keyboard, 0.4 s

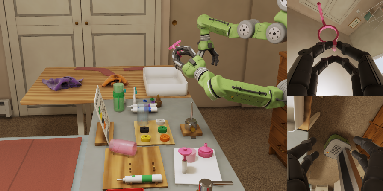R 388 533 1982, 13 99 -10, 92 -8 39, 78, tips 18 -47 147, 18 47 147, -18 47 147, -18 -46 146. L 145 320 1376, -49 -34 81, -79 56 -24, 3, tips 18 8 146, 18 -11 146, -18 -5 145, -18 5 145. Base. Camera 1517, 0 35 94, 100 0 0

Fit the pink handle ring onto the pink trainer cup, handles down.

R> x1 L> x3 B 28 35 5.8
